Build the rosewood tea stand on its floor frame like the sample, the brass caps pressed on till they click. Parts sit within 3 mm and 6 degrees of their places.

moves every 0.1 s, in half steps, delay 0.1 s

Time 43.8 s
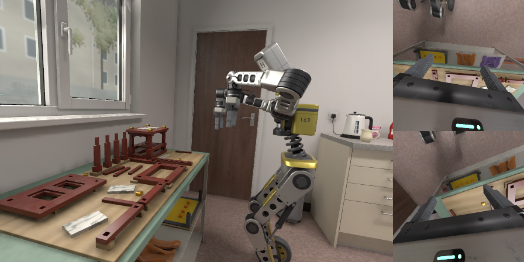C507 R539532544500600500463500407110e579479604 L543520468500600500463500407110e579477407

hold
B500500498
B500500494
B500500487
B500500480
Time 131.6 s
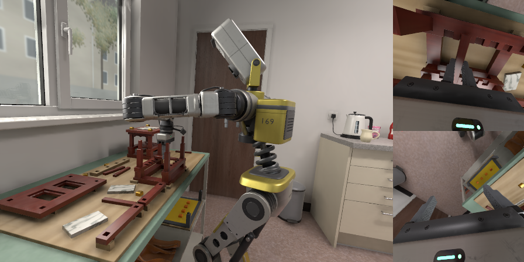C507 R563531563500600500423500436110e633494563 L466567481500600500474500403017e449505411

hold
L499502502
L496504503
L499508502
L500510500
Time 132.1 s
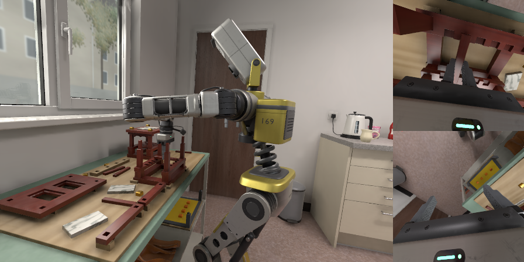C507 R563531563500600500423500436110e633494563 L465568481500600500474500403017e449505412

L500514500
L500514500
hold
hold
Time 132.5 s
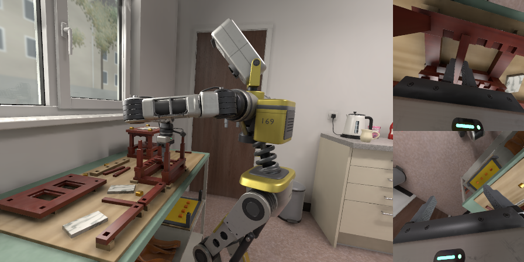C507 R563531563500600500423500436110e633494563 L465571481500600500474500403017e449506412

hold
hold
hold
L499498502
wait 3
L499500502500500500515
hold
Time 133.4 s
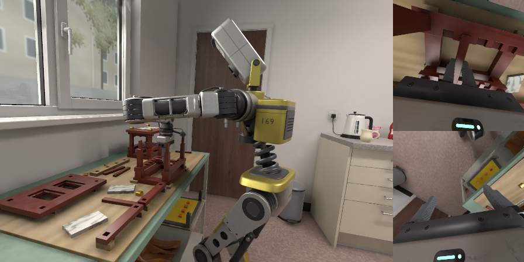C507 R563531563500600500423500436110e633494563 L465570481500600500474500403019e449506412

hold
hold
L500492500e498488499
L497478498500504500500
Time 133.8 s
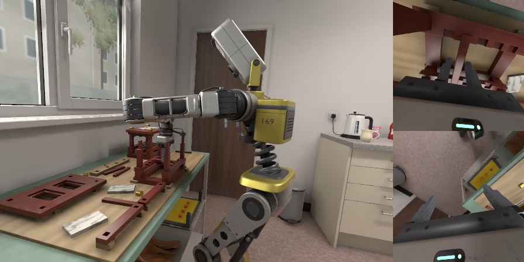C507 R563531563500600500423500436110e633494563 L465570482500600500474500403032e449506412

L481466496500516500500
L458462493500536500500
L434468491500554500500
L416478490500570500500
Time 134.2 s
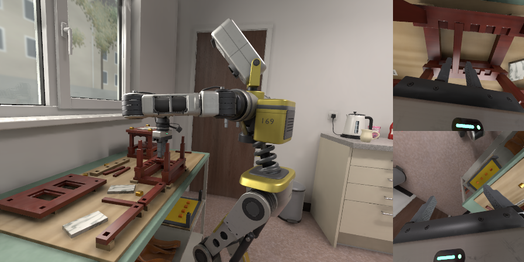C507 R563531563500600500423500436110e633494563 L457563481500600500452500412032e449502409

L406490489500578500500
L404500488500582500500
L402510487500584500500
L404518488500584500500e500502509
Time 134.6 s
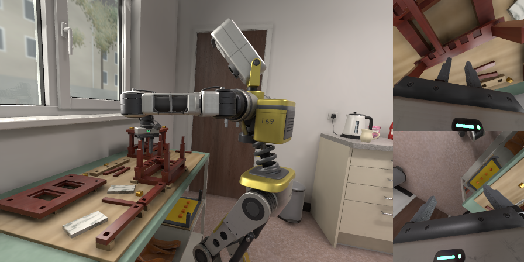C507 R563531563500600500423500436110e633494563 L439562479501600500415500447032e449501407

L407528487502580501500e498502515
L411540487501576503500
L423550489501566503500
L442554493501552503500
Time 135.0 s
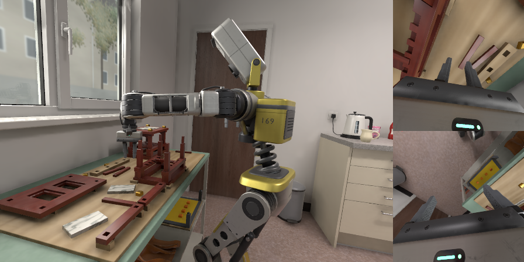C507 R564531563500600500423500436110e633494563 L420569476501600500400501500032e449502410

L465552497499534502500
L482542499499516502500
L495526502500506500500
L500512500
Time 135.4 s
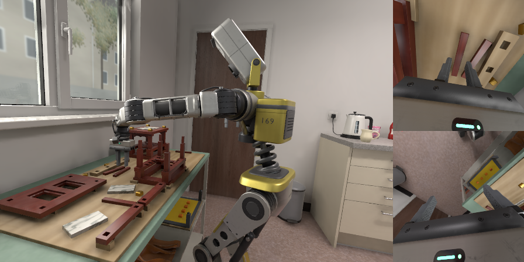C507 R563531563500600500423500436110e633494563 L413578475500600500402500521032e450507415

hold
hold
L499514502
L499528502501500503500
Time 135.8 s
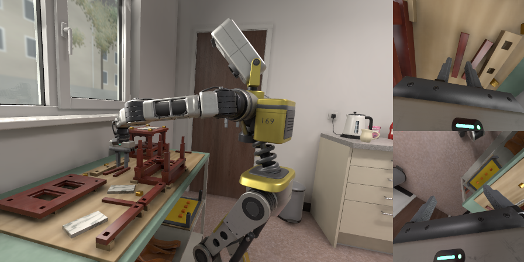C507 R563531563500600500423500436110e633494563 L413579475501600500402501522032e450508416

L500530500
L501524498
L500516500
L500510500
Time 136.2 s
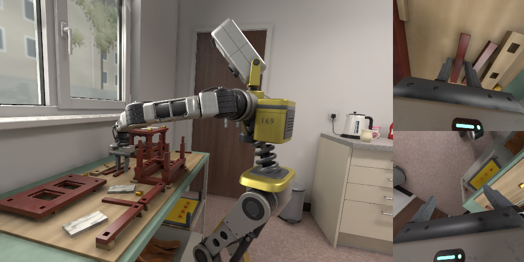C507 R563531563500600500423500436110e633494563 L413585475500600500402499522032e450511416

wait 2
L500500500
hold
L500500500500500500468
hold
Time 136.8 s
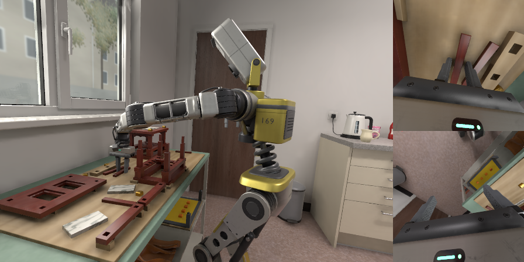C507 R563531563500600500423500436110e633494563 L413586475499600500402499522032e450511417

hold
hold
L500498500
L500486500
L502470501500498500500
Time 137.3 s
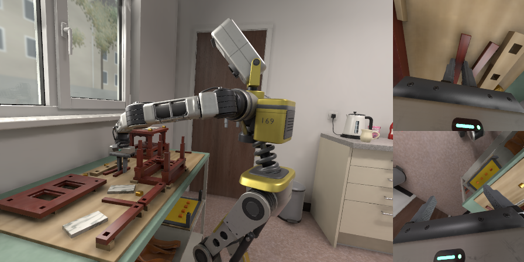C507 R563531563500600500423500436110e633494563 L413586475500600500402500522017e450511417

L507448499500494500500
L516430500500486500500e495460476
L535418499500468500500
L556418499501450498500
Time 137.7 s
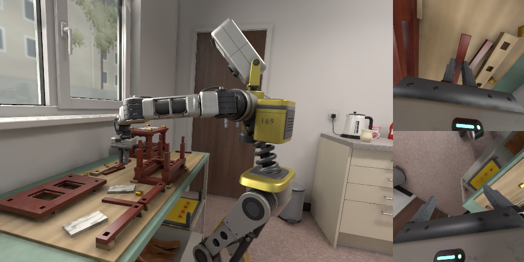C507 R563531563500600500423500436110e633494563 L415573475499600500401499514017e449506413

L572436499501438498500
L582456497499430497500
L586476498499424497500
L588488499499424497500
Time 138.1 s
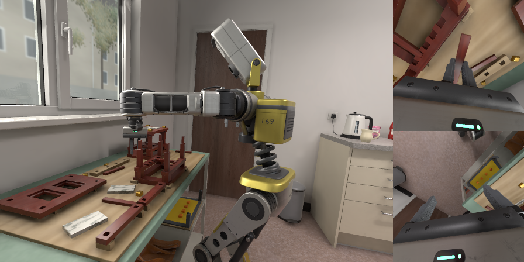C507 R563531563500600500423500436110e633494563 L431561475499600500405499468017e449500406

L588500499499424497500e501494489
L587506500501424498500e501496494
L583512498501426498500
L577518497501432498500
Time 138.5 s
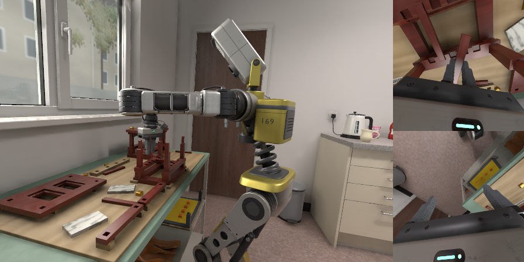C507 R563531563500600500423500436110e633494563 L449561474499600500437500423017e450499402

L563522498500442500500
L550522500498454499500
L531520501501472498500
L516516500501486498500
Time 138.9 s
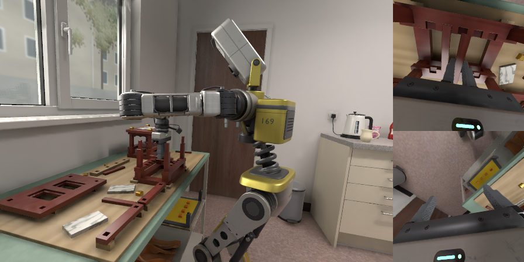C507 R563531563500600500423500436110e633494563 L462565474500600500471500404017e450502403

L507510499500494500500
L503504499
hold
hold
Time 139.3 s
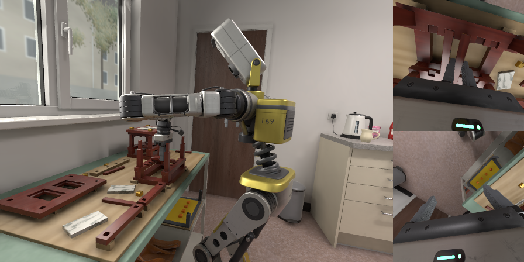C507 R563531563500600500423500436110e633494563 L463567474500600500474500403017e450504403

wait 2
L497504501500498500500
L497508501
L500512500
L500512500
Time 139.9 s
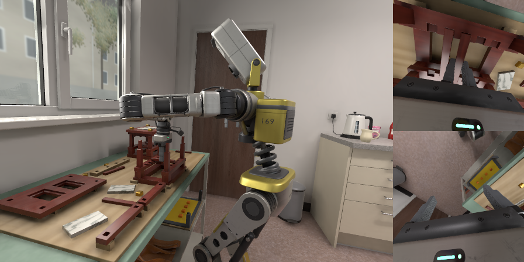C507 R563531563500600500423500436110e633494563 L463568474500600500475500403017e450504403

L500514500
L500514500
L500508500
hold
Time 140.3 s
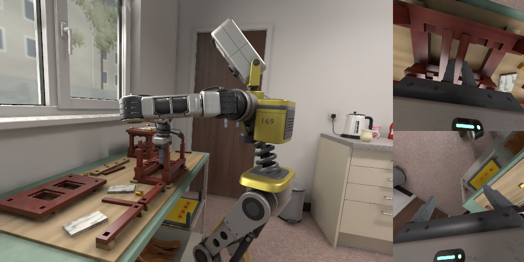C507 R563531563500600500423500436110e633494563 L463571474500600500475500403017e450505403

hold
hold
L500484500
L500468500
L499474502
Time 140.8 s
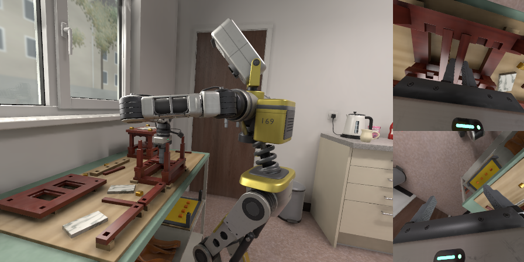C507 R563531563500600500423500436110e633494563 L463569474500600500475500403017e450505403

L500490500
hold
hold
L500504500
L500508500499500497500
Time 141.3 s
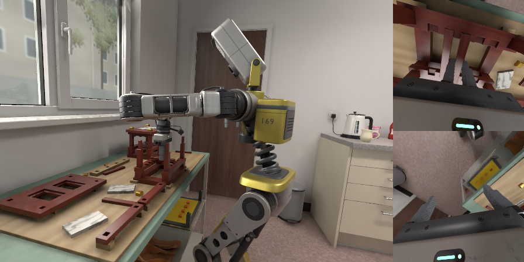C507 R563531563500600500423500436110e633494563 L463567474500600500475500403017e450504403

L502512501
L502512501
L500514500
L500514500
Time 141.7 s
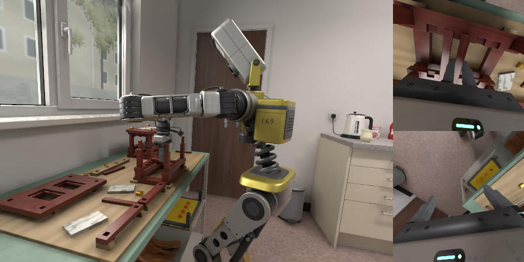C507 R563531563500600500423500436110e633494563 L463569474501600500475500403017e450505403

hold
hold
hold
L499500502500500500510
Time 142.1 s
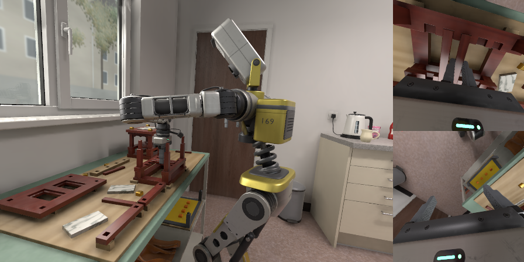C507 R563531563500600500423500436110e633494563 L463571474501600500475500403017e450505403

L499500502500500500505
hold
L500500500
L501492498
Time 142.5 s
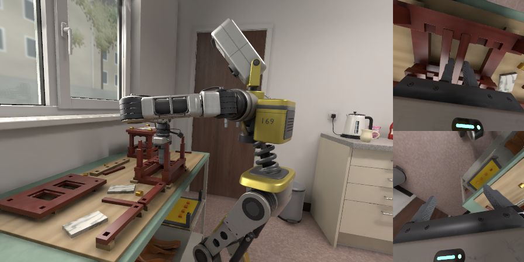C507 R563531563500600500423500436110e633494563 L463571474501600500475500403022e450505404

L499478497
L495462488
L489450466500498500500
L480450436e514468430
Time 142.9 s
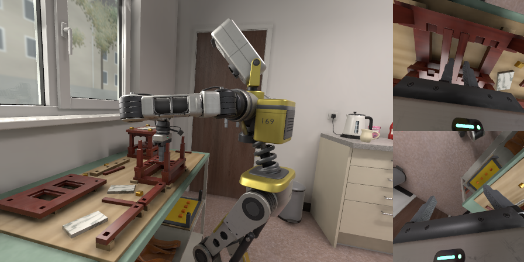C507 R563531563500600500423500436110e633494563 L463566473501600500475500403022e450504402

L469460407500498500500
L463476390500498500500
L461490382500496500500
L461504380
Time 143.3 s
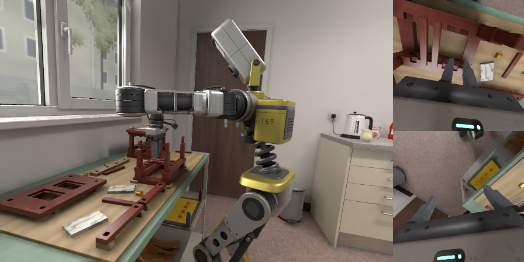C507 R563531563500600500423500436110e633494563 L457558455501600500477501403022e456499383

L460516379499496502500
L461524380
L462532383
L462542387498498499500
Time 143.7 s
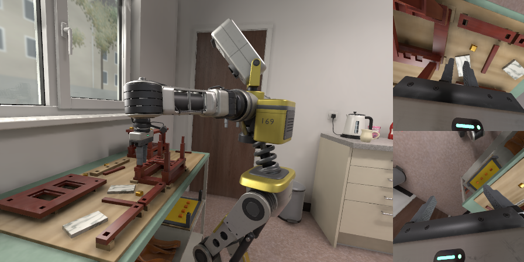C507 R563531563500600500423500436110e633494563 L448560430500600501479501402022e471498361

L464550395499496502500
L472556415
L479556438
L486550463
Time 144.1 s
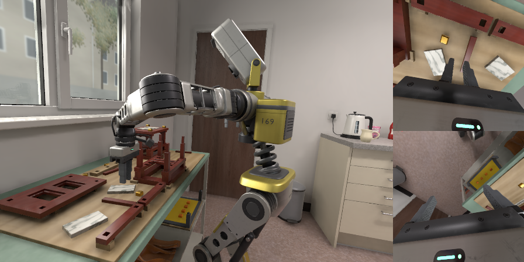C507 R564531563500600500423500436110e633494563 L441570408500600501481500402022e482495352

L495538481
L498524495
hold
L500502500500498500500
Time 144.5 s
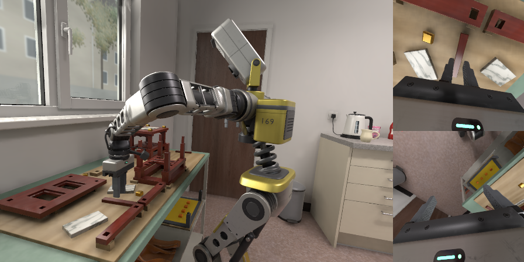C507 R563531563500600500423500436110e633494563 L439579403500600500481500402022e482495352

hold
hold
L499514502500500500510
L499528502
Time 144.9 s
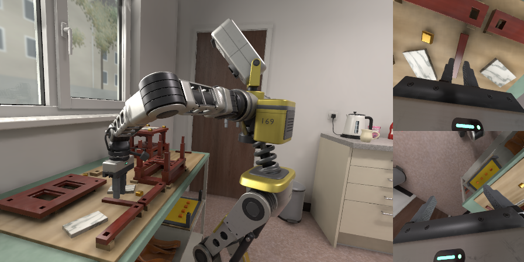C507 R563531563500600500423500436110e633494563 L439579402500600500482500402022e482495352

L500530500
L501524498
L500516500
L499508502
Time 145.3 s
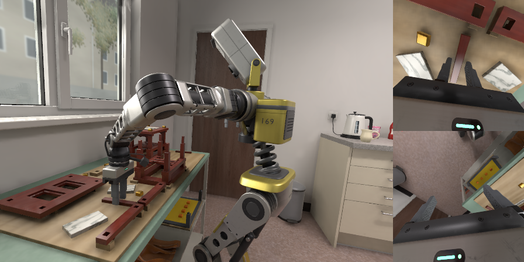C507 R563531563500600500423500436110e633494563 L439585402500600500482500402032e480496354

L500504500
hold
hold
hold
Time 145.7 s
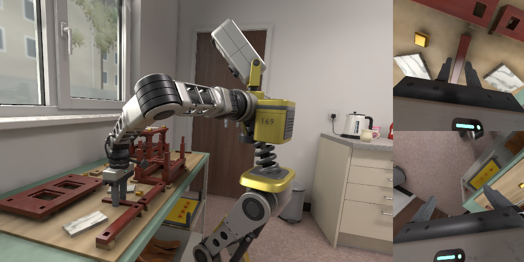C507 R563531563500600500423500436110e633494563 L439586403500600500482500402032e479496354

L500500500500500500468
hold
hold
hold
L500492500
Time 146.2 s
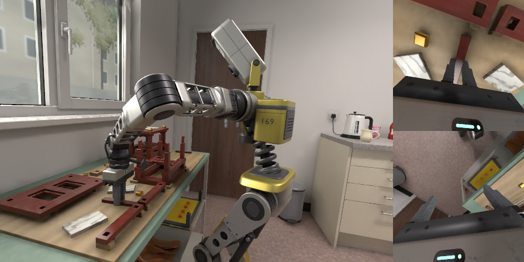C507 R563531563500600500423500436110e633494563 L439586403500600500482500402017e479496354

L500478500
L502456505
L505434512
L509416525e516500488
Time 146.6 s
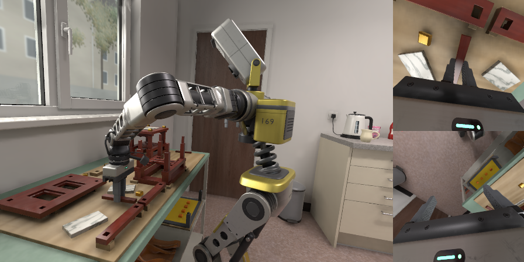C507 R563531563500600500423500436110e633494563 L439581403500600500482500402017e481495353

L513402542e503504495
L518396558500502500500e489506508
L525398571
L529408580499504497500
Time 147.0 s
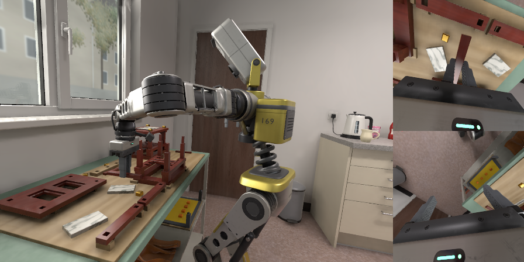C507 R563531563500600500423500436110e633494563 L442561411499600500481500402017e482496352

L531416588
L533424596
L536432600500502500500
L537444606500504500500
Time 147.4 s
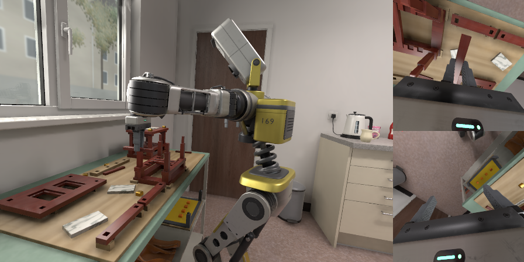C507 R563531563500600500423500436110e633494563 L448543429500600500479500402017e471496361

L539458611500504500500e430482601
L537478610501504498500e441478598
L536504600e454492596
L529534580503502499500e469508576
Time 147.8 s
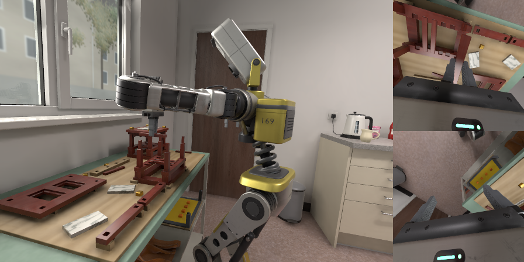C507 R563531563500600500423500436110e633494563 L457533452500600499477499403017e456492382

L521564557502502501500e481520551
L511588534e490526526
L506604515
L501602503
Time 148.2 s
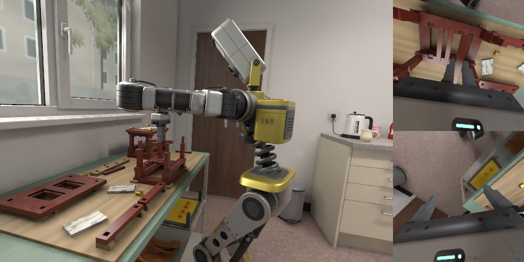C507 R564531563500600500423500436110e633494563 L462545466500600500475500403017e451496394

L501588498
L499566497
L498544499
L500526500
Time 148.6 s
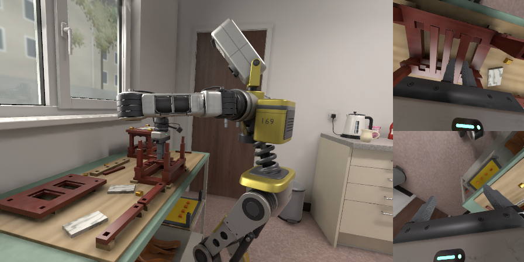C507 R563531563500600500423500436110e633494563 L462564466500600500475500403017e452503395

hold
hold
hold
L499500502501500503500
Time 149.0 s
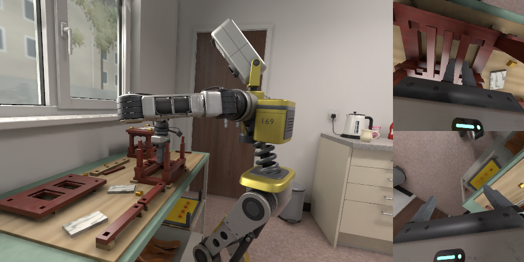C507 R563531563500600500423500436110e633494563 L462568466500600500475500403017e452504395

L499500502500500504500
hold
L500502500
L500506500
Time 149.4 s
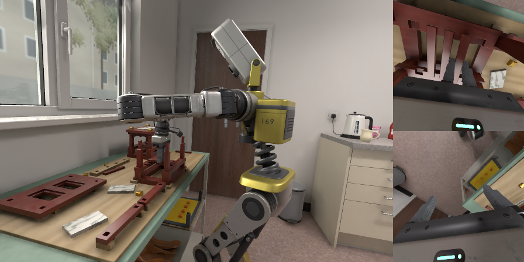C507 R563531563500600500423500436110e633494563 L462568466498600500475500403017e452504395

L500510500
L500512500
L500512500
L500512500
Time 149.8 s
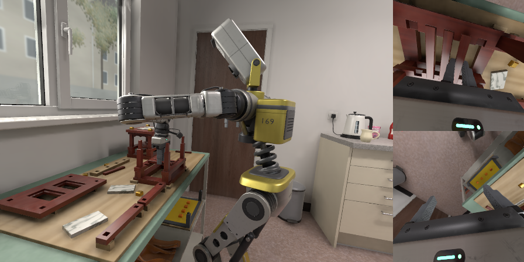C507 R564531563500600500423500436110e633494563 L462569466498600500475500403017e452505395

L500510500
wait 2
L500494500
L500482500500500500500
L497482501
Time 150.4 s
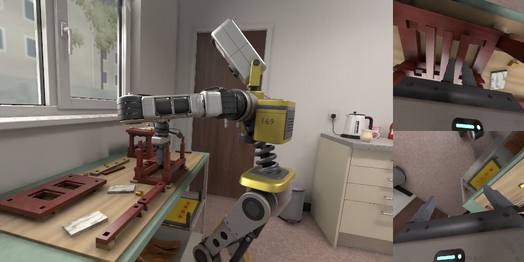C507 R563531563500600500423500436110e633494563 L462568466498600500475500403017e452505395

hold
L500498500
hold
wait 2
L502502501
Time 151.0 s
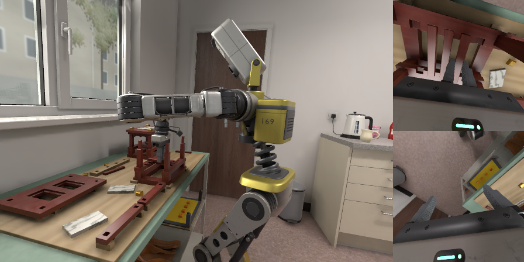C507 R563531563500600500423500436110e633494563 L462567466498600500475500403017e452504395

L502504501502500501500
L503508499
L501510498
L500512500
